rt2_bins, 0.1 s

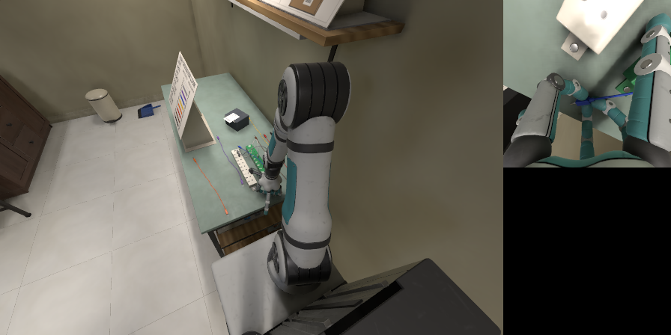R 397 -122 -1, 0 0 -100, -29 -96 0, 8, tips 0 -12 132, 108 -35 133, 8 10 132, -7 9 132, -106 -35 135. Base. Head -25 51. Camera 10 154 780, 57 -27 -78, -42 -91 0

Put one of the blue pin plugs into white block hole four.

0 128 129 129 128 128 128 255 128 128 128 130 127 127 128 128 128 128 127 128 129 128 129 128 128 128 128 128
